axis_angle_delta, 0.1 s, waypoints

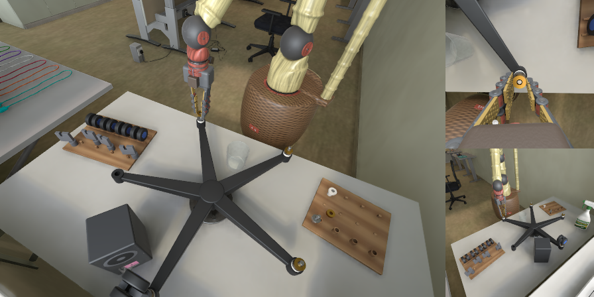R 463 -103 166, 0 0 -100, 37 -93 0, 25. Base. Camera 851 361 679, -48 -41 -78, -70 71 6

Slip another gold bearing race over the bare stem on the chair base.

position: 0.0 0.0 -0.5; rotation: -0.65 -0.07 -0.76 0.3; gripper: 0.0
base: 0.1 0.0 0.0
